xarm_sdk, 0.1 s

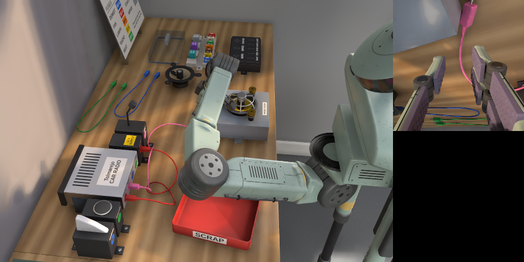R 590 -282 76, 29 -22 -93, 39 92 -10, 31. Base. Camera 482 786 960, 8 -74 -66, -99 -11 0
arm.set_servo_cartesian([589.7, -282.1, 75.8, -174.1, 20.3, 159.2])
arm.set_gripper_position(221)
base.move(0.0, 0.0, 0.0)

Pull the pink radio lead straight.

arm.set_servo_cartesian([597.2, -286.3, 61.8, -176.2, 14.7, 157.1])
arm.set_gripper_position(128)
base.move(0.1, 0.0, 0.0)
